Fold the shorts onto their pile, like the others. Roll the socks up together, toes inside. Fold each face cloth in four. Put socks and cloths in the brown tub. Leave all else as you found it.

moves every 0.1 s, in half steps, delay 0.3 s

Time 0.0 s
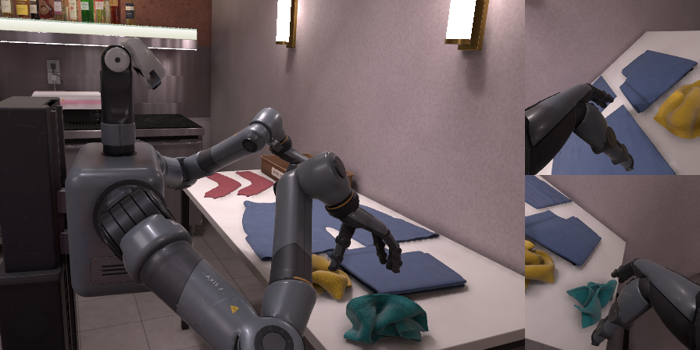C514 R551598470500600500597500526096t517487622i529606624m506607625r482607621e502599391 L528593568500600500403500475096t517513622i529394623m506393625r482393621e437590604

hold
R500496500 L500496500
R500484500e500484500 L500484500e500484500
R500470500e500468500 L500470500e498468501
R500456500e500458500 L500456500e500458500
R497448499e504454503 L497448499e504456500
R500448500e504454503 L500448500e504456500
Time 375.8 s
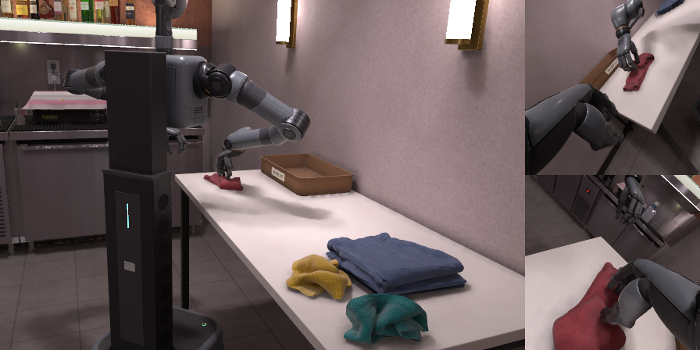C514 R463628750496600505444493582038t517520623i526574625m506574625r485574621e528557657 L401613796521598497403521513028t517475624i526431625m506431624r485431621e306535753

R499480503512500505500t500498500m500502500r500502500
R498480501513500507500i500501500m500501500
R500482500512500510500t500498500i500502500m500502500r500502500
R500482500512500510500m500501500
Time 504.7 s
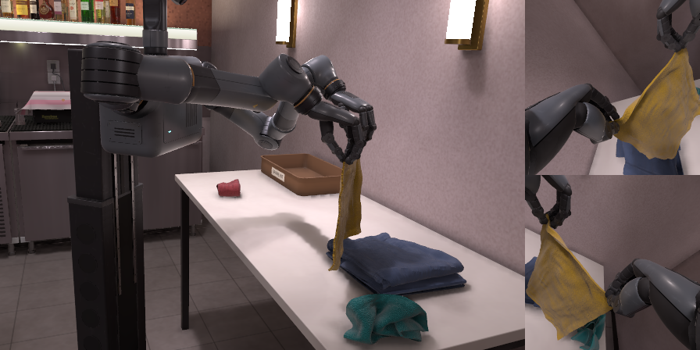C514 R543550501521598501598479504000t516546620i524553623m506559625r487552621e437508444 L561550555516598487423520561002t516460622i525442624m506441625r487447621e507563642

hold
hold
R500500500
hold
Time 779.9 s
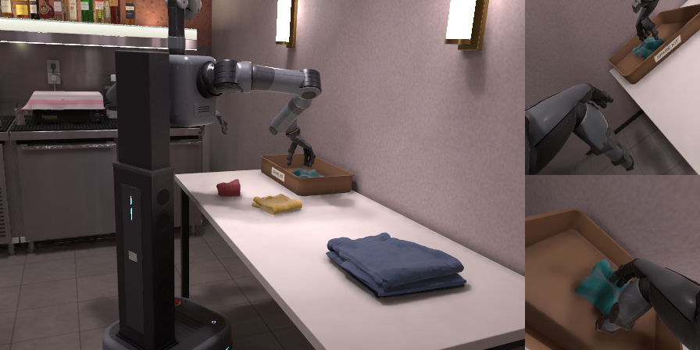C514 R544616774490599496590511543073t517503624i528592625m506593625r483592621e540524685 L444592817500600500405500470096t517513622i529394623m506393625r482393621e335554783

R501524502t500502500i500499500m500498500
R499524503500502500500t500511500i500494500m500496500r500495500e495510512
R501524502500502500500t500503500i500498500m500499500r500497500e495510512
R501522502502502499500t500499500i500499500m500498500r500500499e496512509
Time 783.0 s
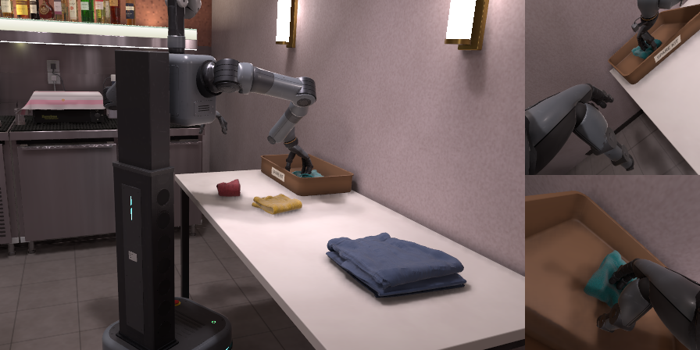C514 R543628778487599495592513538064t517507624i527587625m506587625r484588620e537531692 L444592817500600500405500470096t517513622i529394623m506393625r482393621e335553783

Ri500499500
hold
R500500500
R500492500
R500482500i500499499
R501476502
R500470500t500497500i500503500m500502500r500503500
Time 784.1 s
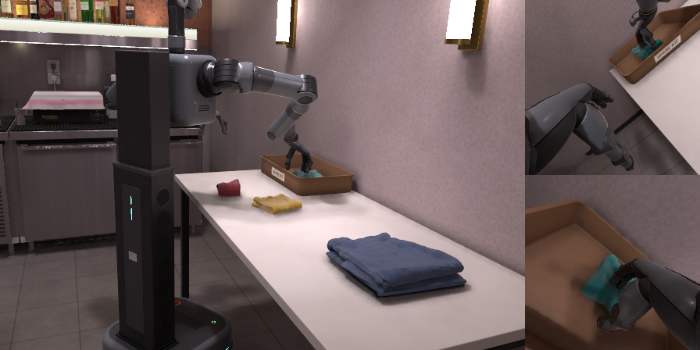C514 R543622778488599495592513538066t517506624i527588624m506589625r484588621e538529691 L444592817500600500405500470096t517513622i529394623m506393625r482393621e335553783

R503448461505482488500t500494500i500505500m500505500r500505500e511460447
R502446459505482488500t500496500
R500464473504488494500r500503500
R502488490
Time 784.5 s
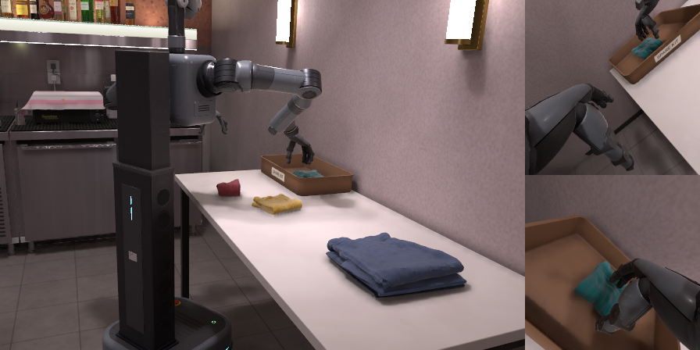C514 R543612773495600498586505550073t517502624i528591625m506591625r483591621e541523683 L444592817500600500405500470096t517513622i529394623m506393625r482393621e335553783

hold
hold
R498500501
hold
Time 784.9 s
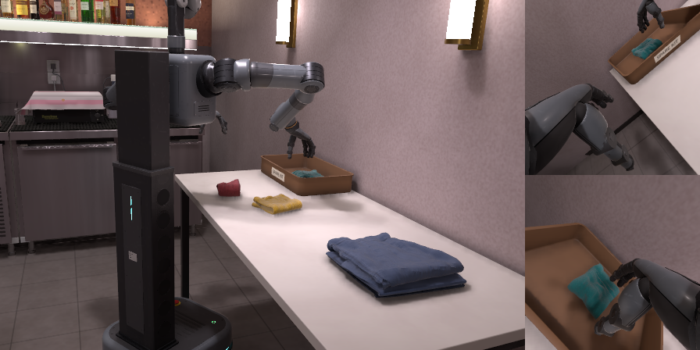C514 R544606768500600500583500556080t517498624i528594625m506595625r483595621e542517674 L444592817500600500405500470096t517513622i529394623m506393625r482393621e335554783

hold
hold
hold
hold
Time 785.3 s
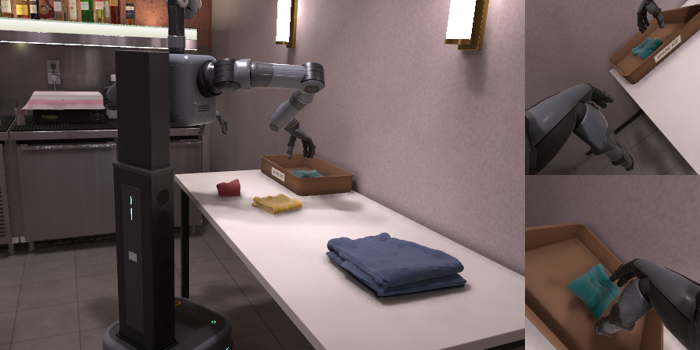C514 R544606768500600500583500556080t517498624i528595625m506595625r483595621e542517674 L444592817500600500405500470096t517513622i529394623m506393625r482393621e335554783

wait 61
R495494467500486500500
R488486432500472500500
R485484416501468502500
R483488417501466502500
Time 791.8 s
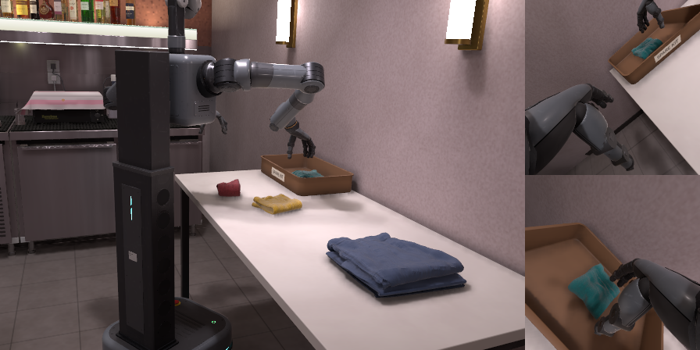C514 R544606768500600500583500556080t517498624i528595625m506595625r483595621e542517674 L444592817500600500405500470096t517513622i529394623m506393625r482393621e335554783

R483492421500466500500
R484494423500468500500
R484494428501468502500
R483496426501466502500
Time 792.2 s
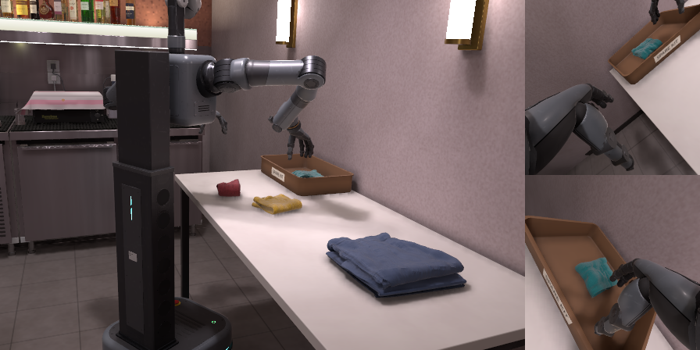C514 R541603752500600500568500573080t517498624i528595625m506595625r483595621e540512656 L444592817500600500405500470096t517513622i529394623m506393625r482393621e335554783

R481500427500466500500
R481500427500468500500
R480502429499468503500
R479504428499468503500
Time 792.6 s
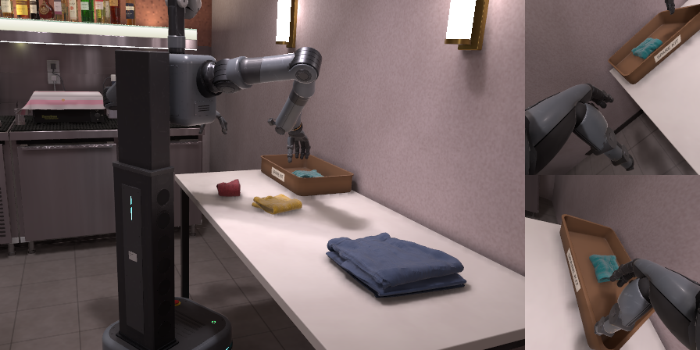C514 R537602736500600500547500588080t517498624i528595625m506595625r483595621e533506638 L444592817500600500405500470096t517513622i529394623m506393625r482393621e335554783

R479508428500468500500
R479512428500468500500
R477516429501466502500
R477520429499466503500
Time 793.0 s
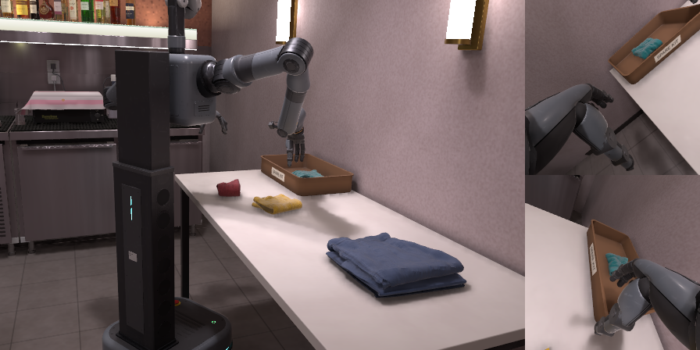C514 R532602718500600500521500598080t517498624i528595625m506595625r483595621e524499626 L444592817500600500405500470096t517513622i529394623m506393625r482393621e335554783

R477522431498468501500
R476524434498468501500e487482496
R478524439500468500500
R480524443500468500500
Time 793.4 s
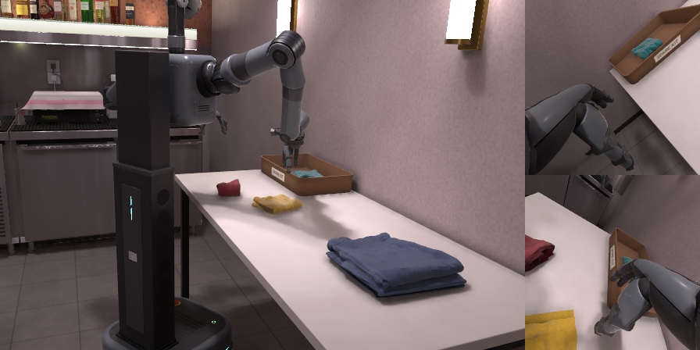C514 R528606702500600500495500600080t517498624i528595625m506595625r483595621e516494620 L444592817500600500405500470096t517513622i529394623m506393625r482393621e335554783

R482524446500468500500
R483524453501470502500
R483526457501474502500
R485528461501478502500
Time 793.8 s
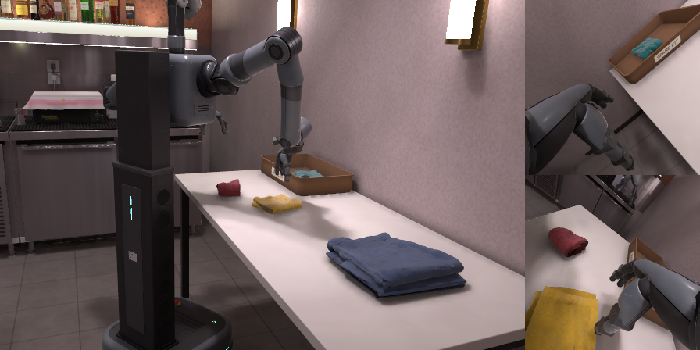C514 R523611689500600501471500596080t517498624i528595625m506595625r483595621e514492619 L444592817500600500405500470096t517513622i529394623m506393625r482393621e335554783

R486530462501478502500
R485532465501476502500
R487534471501476502500
R487532475501480502500
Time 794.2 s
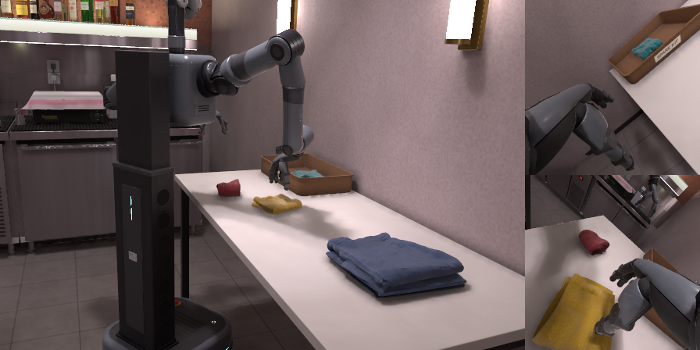C514 R519617680499600502453498588080t517498624i528595625m506595625r483595621e515493620 L444592817500600500405500470096t517513622i529394623m506393625r482393621e335554783

R492520484501488502500
hold
hold
hold
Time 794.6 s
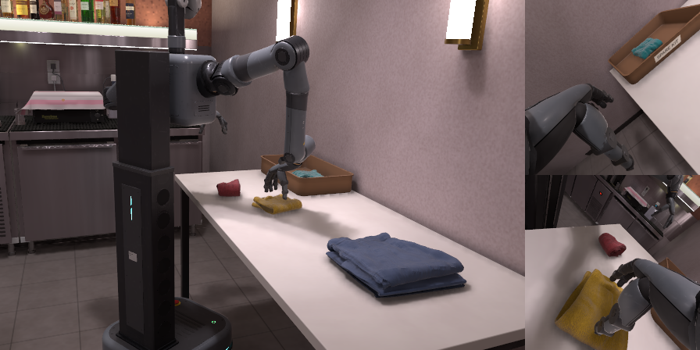C514 R516624674498600503440496580080t517498624i528595625m506595625r483595621e519497622 L444592817500600500405500470096t517513622i529394623m506393625r482393621e335554783

hold
hold
hold
hold
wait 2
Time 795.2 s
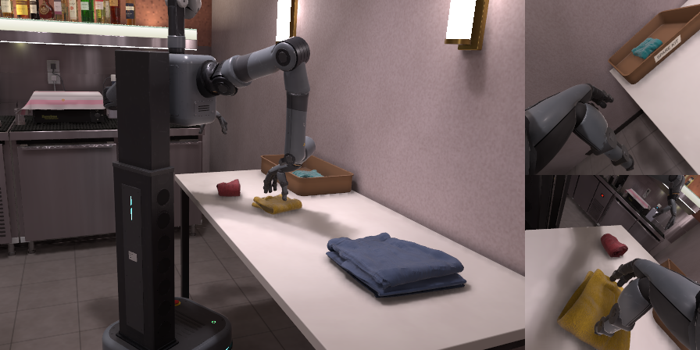C514 R516624674497600503439496579080t517498624i528595625m506595625r483595621e520498622 L444592817500600500405500470096t517513622i529394623m506393625r482393621e335554783

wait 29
R501510502
R502520504
R500524504
R500524504
R502524504501498497500
R502522504
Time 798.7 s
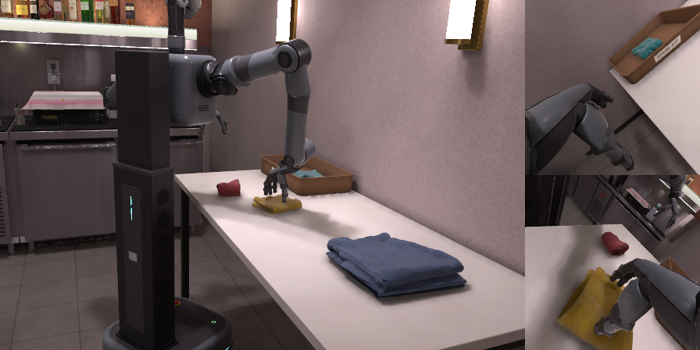C514 R517626674497600503439496579080t517498624i528595625m506595625r483595621e521499623 L443592817500600500405500470096t517513622i529394623m506393625r482393621e335554783

R499512503
hold
hold
hold
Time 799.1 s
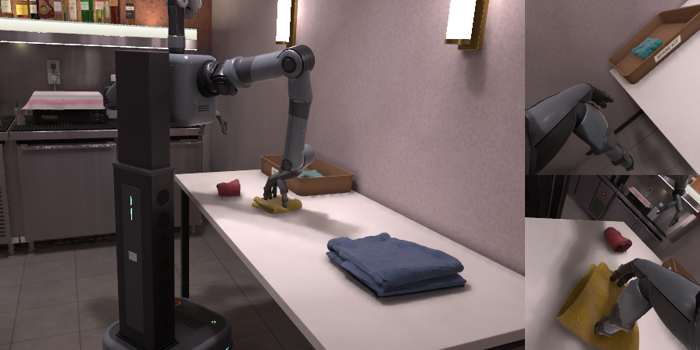C514 R517631675498600503438496579080t517498624i528595625m506595625r483595621e524503625 L444592817500600500405500470096t517513622i529394623m506393625r482393621e335554783

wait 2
R500502500
R500504500
R500506500
R500506500
Rm500501500
R500504500
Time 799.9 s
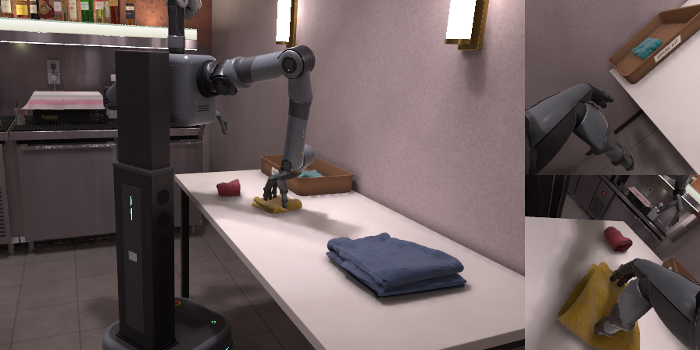C514 R517632675498600503439497579080t517498624i528595625m506595625r483595621e525504625 L444592817500600500405500470096t517513622i529394623m506393625r482393621e335554783

R500506500
hold
hold
hold
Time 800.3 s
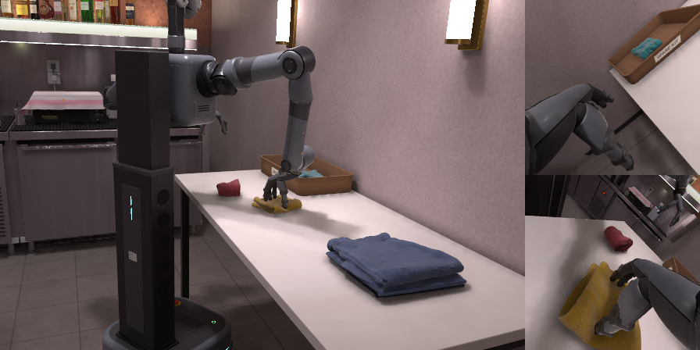C514 R517632675498600503438496579080t517498624i528595625m506595625r483595621e525504626 L443592817500600500405500470096t517513622i529394623m506393625r482393621e335554783

R500506500
Ri500501500m500501500
Rt500501499m500501499
hold
Rt500502500r500501499
Rm500501500
hold
Rm500501501
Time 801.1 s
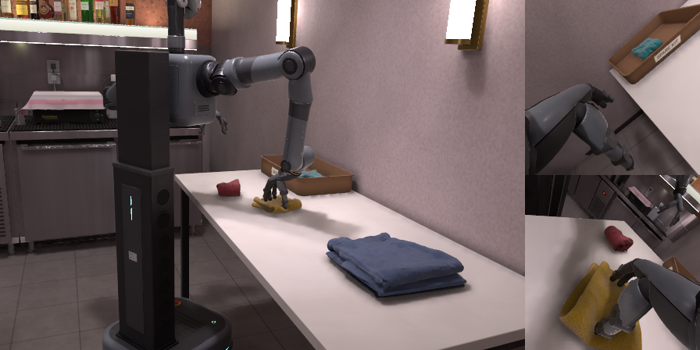C514 R517632675498600503438497579081t517498623i528595625m506595624r483595621e525504626 L443592817500600500405500470096t517513622i529394623m506393625r482393621e335554783

hold
hold
Rt501503501r500500501
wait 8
Ri500500499
Rm500500501
Rr500499500
hold
hold
Rm500501500
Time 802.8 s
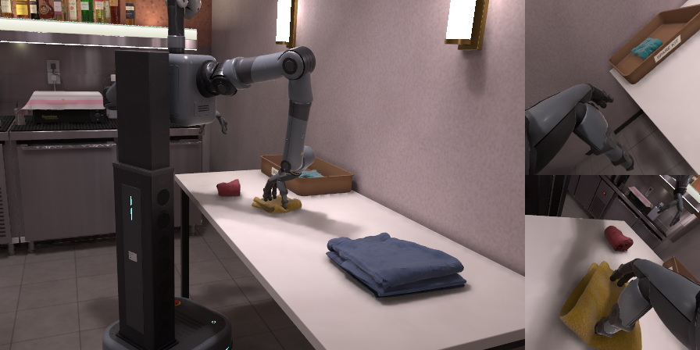C514 R517632675499600503438497579081t517498624i528595624m506595625r483595621e525504626 L443592817500600500405500470096t517513622i529394623m506393625r482393621e335554783

Ri500499501
hold
Rr500500499
hold
hold
hold
hold
Rr500500501
Rm500501499
hold
Rt501503500
Rm500501500
hold
Rt501503501
Rm500501501
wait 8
Rt501502500
hold
hold
hold
Rt500503500i500499500m500499500
Rt500504500i500498500r501494500
Rt500514501i499492501m500496500
R502506499t501525500i499486501m500493500r501494500
Rt501527499i499485501m500491500r500496500
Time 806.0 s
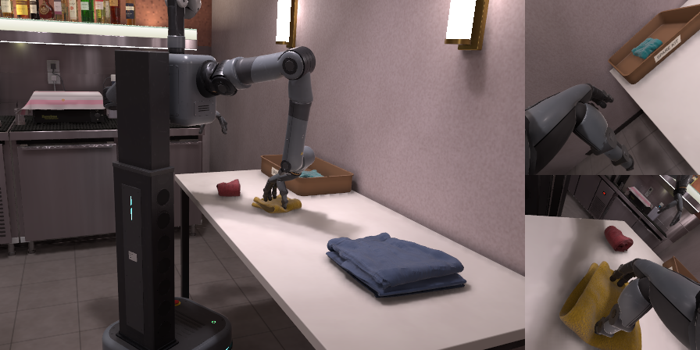C514 R517632675498600503438497579080t517499623i528595625m506595625r483595621e525504626 L443592817500600500405500470096t517513622i529394623m506393625r482393621e335554783

Rt501522498i499486500m500491500r500495500
Rt501512498i499489499m500492500r501492500
Rt500503499i500494499m500495500r501494500
R501506497t500491501i500501499m500499500r500499500
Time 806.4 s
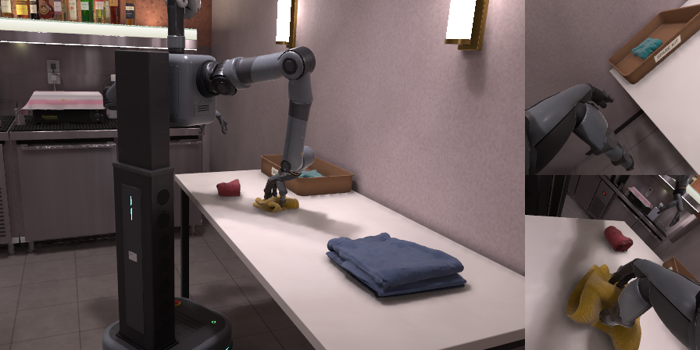C514 R517632676498600503438496579049t517521624i527584626m506588624r484588621e525504626 L443592817500600500405500470096t517513622i529394623m506393625r482393621e335554783

Rt499482501i501507499m500504500r500504500
Rt499481501i501508500m500505500
Rt500482500i501508500m500505500r500504500
Rt500486500i501506501m500504501r500503500
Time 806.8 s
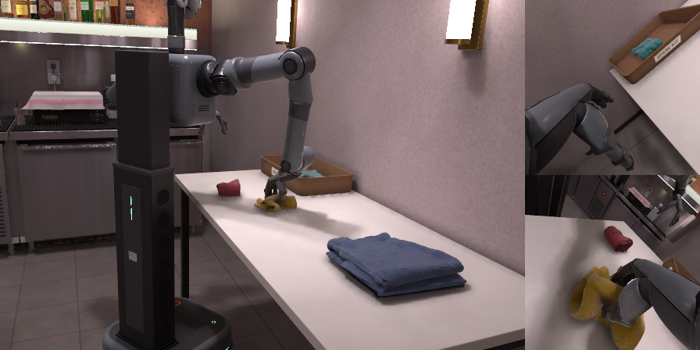C514 R517633676498600504439496579042t517523623i527580625m506583624r484583621e525505626 L443592817500600500405500470096t517513622i529394623m506393625r482393621e335554783

Rt500489500i500505500m500503501r500503500
Rt500496500i500501500m500500501r500501500
Rt500506500i500498500m500499500r500495500
Rt501518500i499492500m500496500r501494500
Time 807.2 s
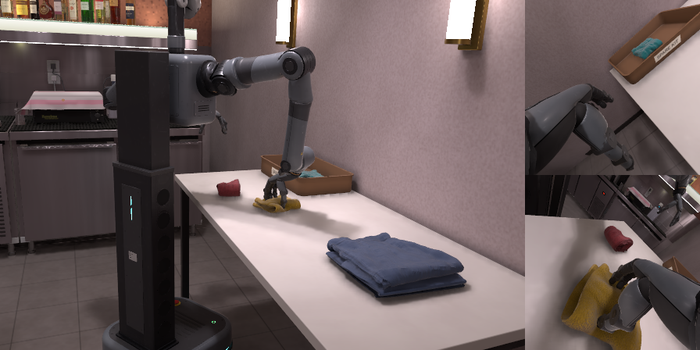C514 R517633675498600503439496579066t517505624i527587625m506588624r484588621e525504626 L443592817500600500405500470096t517513622i529394623m506393625r482393621e335554783

R503508496t502528498i499487500m500493499
Rt502529496i499485499m500492499
R502506499501502502500t502523495i499485498m500490499r501494500
Ri499487498m500490499r501491500
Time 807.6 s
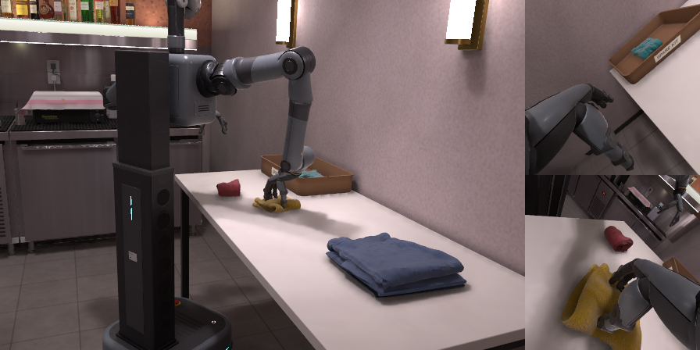C514 R517633675498600504439496579059t517511624i527585625m506587624r484584621e525504626 L443592817500600500405500470096t517513622i529394623m506393625r482393621e335554783

R503506496t500505499i499491499m500493500
R503506496t499494502i500498500m500498501r500498500
Rt499486503i500503501m500502501r500502500
Rt499484503i500504501r500503500
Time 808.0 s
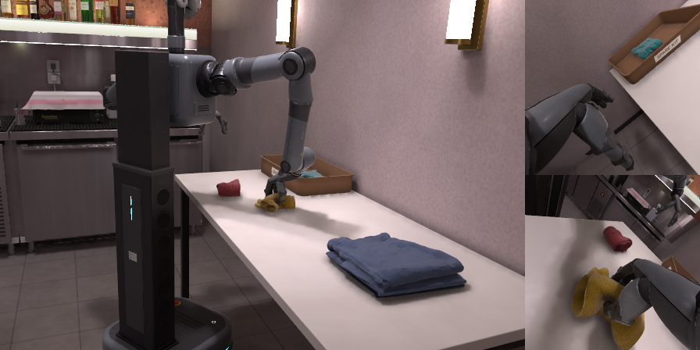C514 R517633676497600505439495579028t518532621i526575624m506577623r485577621e526505626 L443592817500600500405500470096t517513622i529394623m506393625r482393621e335554783

Rt499486502i500504501m500502501
Rt500489500i500504500m500502501r500502500
Rt500492500
Rt500497500i500502500m500499501r500499500
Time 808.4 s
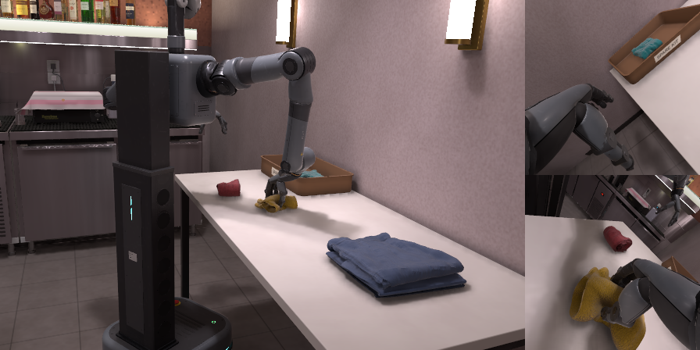C514 R517633675497600505439495579041t517520624i526576625m506578624r485578621e526505626 L443592817500600500405500470096t517513622i529394623m506393625r482393621e335554783

Rt500504500i500499500m500500501r500497500
R500508500t501516498i499493499m500497499r501494500
Rt502525496i499488498m500495499
R501506497t502528494i499485498m500493499r500495500
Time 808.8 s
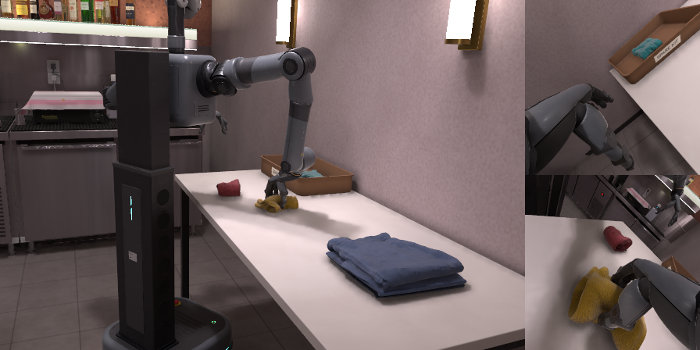C514 R517633675497600505439495579050t517511624i526577625m506578625r485578621e526505626 L443592817500600500405500470096t517513622i529394623m506393625r482393621e335554783

Ri499486498m500493499r500495500
R503506496t501512497i499489498m500494499r501494500
Rt500505499i499492499m500495500r501494500
Rt500502500i500494499m500497500r500495500
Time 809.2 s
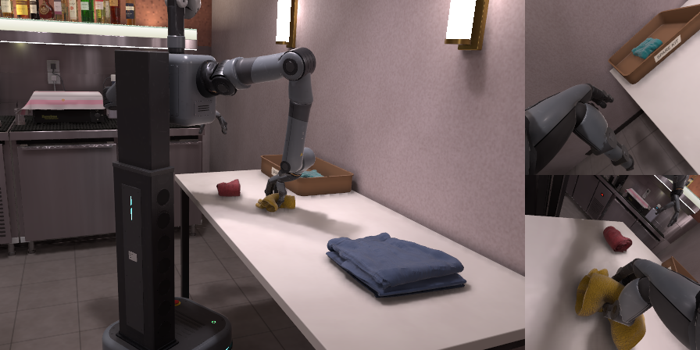C514 R516633676497600505439494579028t517529622i526571624m506574623r485573621e526505626 L443592817500600500405500470096t517513622i529394623m506393625r482393621e335554783

Rt500500501i500496500m500498501r500496500
Rt500499501r500496500
R503508496t500499500i500497500
Rr500496499
Rt500501500
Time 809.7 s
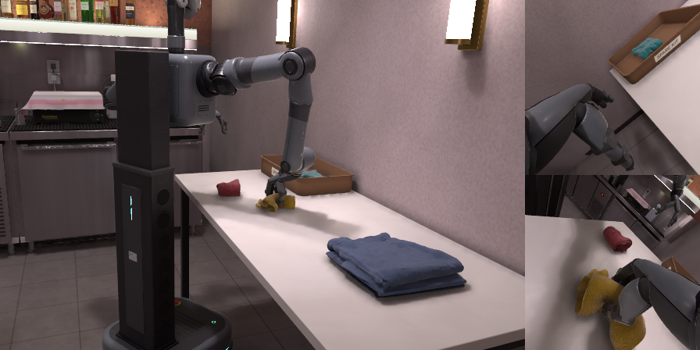C514 R516633676497600505439494579028t517526623i526570625m506571624r486567622e526505626 L443592817500600500405500470096t517513622i529394623m506393625r482393621e335554783

Rt500501500i500498500
Rt500501500
Rt500501500
hold
Rt500501500
hold
Rt500501500
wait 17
Ri500499500
hold
hold
hold
hold
hold
hold
hold
hold
hold
hold
hold
hold
hold
hold
hold
Rt500501500
Rr500500499
Rt500502500r500503500
Rt500504499i500497499r500499500
R503506496t501512498i499493499m500498500
Rt501519495i499489497m500495499
R503508496t501520495i499488497
Rm500494499r500498500
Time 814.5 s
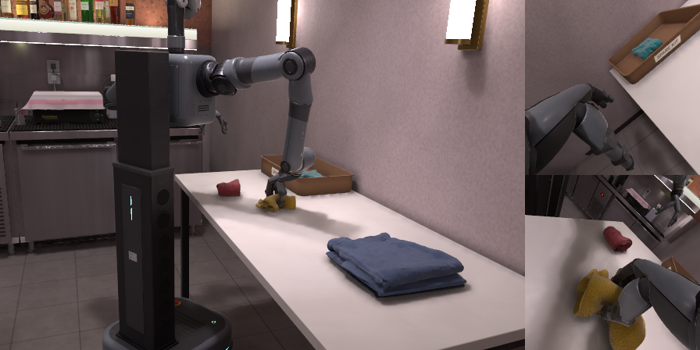C514 R516633676497600505439494579030t517524623i526570625m506571624r486566621e526505626 L443592817500600500405500470096t517513622i529394623m506393625r482393621e335554783

Ri499489497
Rt502516495r500497500
Ri499488497
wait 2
R503508496
hold
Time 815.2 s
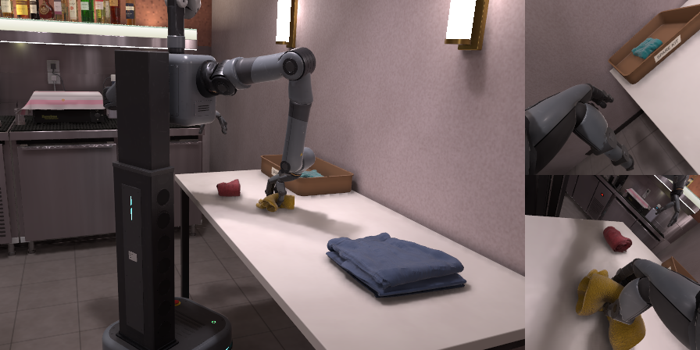C514 R516633676497600505439494579022t517530623i525568624m506569624r486565622e526505626 L443592817500600500405500470096t517513622i529394623m506393625r482393621e335554783

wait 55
R501496497
R503490496
R503486496
R502480499m500495498
R501474502497504499500r500498499
R501470506497510499500
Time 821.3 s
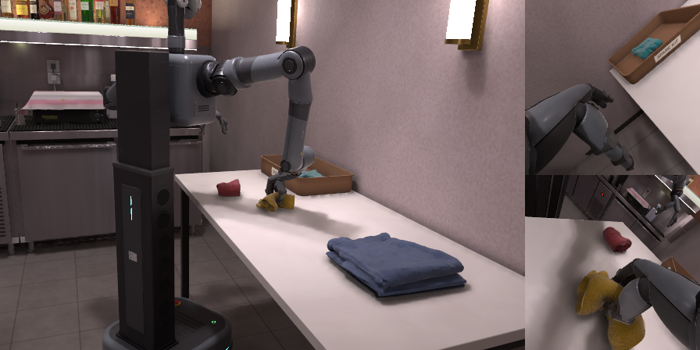C514 R517632675497600504439495579021t517530623i525567624m506568624r486565622e525504626 L444592817500600500405500470096t517513622i529394623m506393625r482393621e335554783

R505464513497516499500m500495499
R510460520497520499500
R514460529497522499500
R518460536497522499500t502516495r500498500
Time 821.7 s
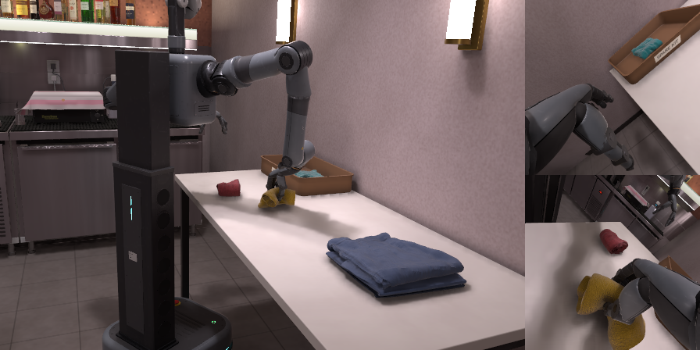C514 R517626676498600503442497581021t517530623i525566624m506568624r486564621e522500623 L444592817500600500405500470096t517513622i529394623m506393625r482393621e335554783

R520462539496524497500i499489497
R518466540496524497500
R517470543497526499500t503517495
R517474547500530500500r500497499
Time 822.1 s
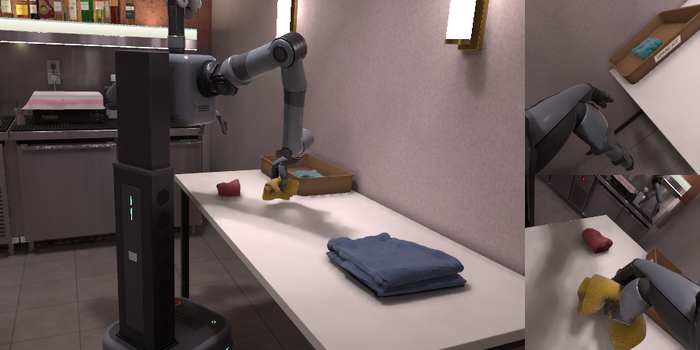C514 R520618681499600501455499590021t516530623i525566624m506568624r486564621e517494621 L444592817500600500405500470096t517513622i529394623m506393625r482393621e335553783

R519476555500532500500
R518476563500532500500
R516478568502532499500
R518480572501532497500
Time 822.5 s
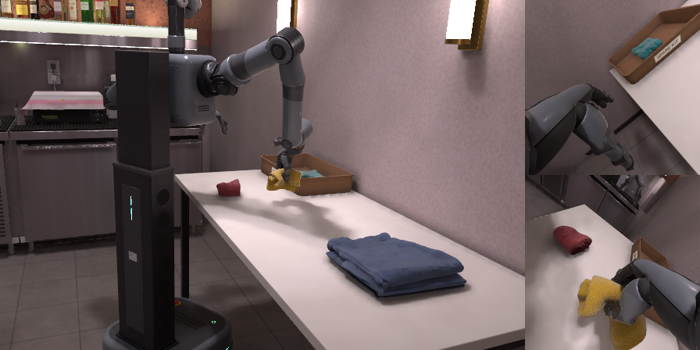C514 R523612690500600499471501596020t514530623i525565624m506568624r486564622e515492621 L444592817500600500405500470096t517513622i529394623m506393625r482393621e335554783

R521480572499532498500
R522480574500534500500m500495498
R523482571502534499500
R527484567501532497500i499490497
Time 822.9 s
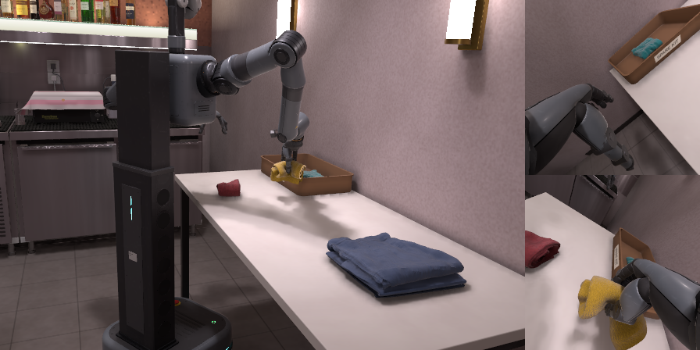C514 R528607705500600499498501600020t513530622i525565624m506568624r486564621e518495622 L444592817500600500405500470096t517513622i529394623m506393625r482393621e335554783

R528488560501532497500m500495499
R527492554501532497500
R527494549503532496500
R525496546504532496500
